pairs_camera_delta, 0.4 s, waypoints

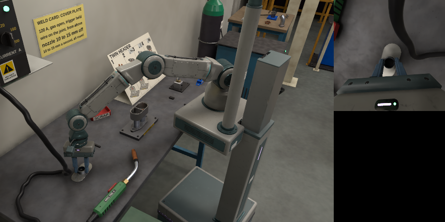R -347 238 1142, -4 91 40, -100 -1 -6, 31. Base. Camera 892, 5 -81 -58

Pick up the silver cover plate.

position x=+22 y=-74 z=-20 rotation rx=-0.3 ry=-0.2 rz=+0.0 grip=-11 | base forward=+0 left=+0 turn_left=+0.0
